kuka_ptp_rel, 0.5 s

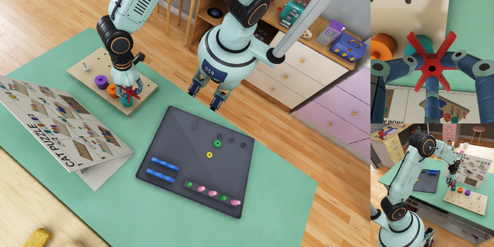R joints 21 32 100 4 40 -87, 459 -187 112, 0 0 -100, 45 89 0, 21, tips 0 -19 146, 17 9 146, -16 9 146. Torso joints 274. Base. Camera 697 154 688, -41 -13 -90, -57 81 14

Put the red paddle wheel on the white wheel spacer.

PTP_REL {A1 11.11, A2 7.23, A3 -13.51, A4 1.64, A5 7.05, A6 -10.80}
GRIP(6.9)
